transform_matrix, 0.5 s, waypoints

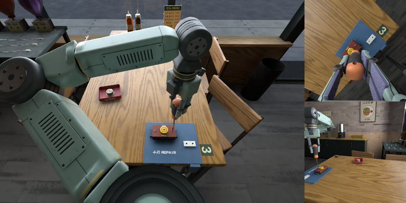R 538 -87 201, 0 -1 -100, -81 -59 0, 30. Base. Head 0 50. Camera 233 0 597, 64 0 -77, 0 -100 0
matrix: 0.590 -0.808 0.002 0.538 -0.808 -0.590 -0.006 -0.087 0.006 0.002 -1.000 0.201; gripper: 0.030
base: 0.000 0.000 0.000
head: 0.001 0.872

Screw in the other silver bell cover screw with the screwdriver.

matrix: -0.500 -0.866 -0.002 0.540 -0.866 0.500 -0.004 -0.089 0.005 0.000 -1.000 0.199; gripper: 0.022
